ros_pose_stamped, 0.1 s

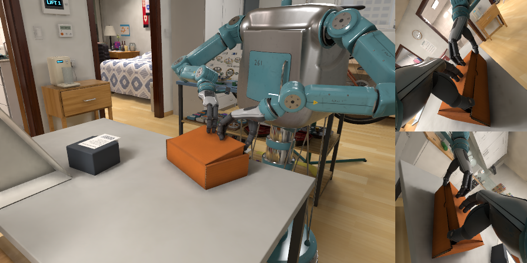R 406 9 103, 20 22 -96, 52 80 29, 65, tips 15 7 125, 21 87 125, 4 86 125. L 412 135 101, 17 -24 -96, -43 86 -29, 62, tips 15 -9 125, 21 -88 126, 4 -84 125. Base. Camera 968 713 415, -55 -76 -34, -81 58 1
right_pose: {position: {x: 0.4057, y: 0.0094, z: 0.1025}, orientation: {x: 0.283, y: 0.948, z: 0.134, w: 0.065}}
right_gripper: {position: 0.0647}
right_thumb: {thumb_x: 0.0150, thumb_y: 0.0067, thumb_z: 0.1245}
right_index: {index_x: 0.0210, index_y: 0.0865, index_z: 0.1252}
right_middle: {middle_x: 0.0040, middle_y: 0.0863, middle_z: 0.1253}
left_pose: {position: {x: 0.4115, y: 0.1347, z: 0.1008}, orientation: {x: -0.230, y: 0.962, z: -0.136, w: 0.058}}
left_gripper: {position: 0.0620}
left_thumb: {thumb_x: 0.0152, thumb_y: -0.0090, thumb_z: 0.1248}
left_index: {index_x: 0.0209, index_y: -0.0876, index_z: 0.1256}
left_middle: {middle_x: 0.0040, middle_y: -0.0843, middle_z: 0.1253}
base: {forward: 0.0000, left: 0.0000, turn_left: 0.000}

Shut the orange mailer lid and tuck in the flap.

right_pose: {position: {x: 0.4020, y: 0.0112, z: 0.0942}, orientation: {x: 0.295, y: 0.952, z: 0.058, w: 0.061}}
right_thumb: {thumb_x: 0.0149, thumb_y: 0.0067, thumb_z: 0.1238}
right_index: {index_x: 0.0210, index_y: 0.0864, index_z: 0.1252}
right_middle: {middle_x: 0.0040, middle_y: 0.0862, middle_z: 0.1252}
left_pose: {position: {x: 0.4088, y: 0.1331, z: 0.0927}, orientation: {x: -0.242, y: 0.967, z: -0.060, w: 0.057}}
left_gripper: {position: 0.0644}
left_thumb: {thumb_x: 0.0152, thumb_y: -0.0074, thumb_z: 0.1249}
left_index: {index_x: 0.0211, index_y: -0.0859, index_z: 0.1257}
left_middle: {middle_x: 0.0041, middle_y: -0.0862, middle_z: 0.1253}
base: {forward: 0.0001, left: 0.0002, turn_left: -0.001}
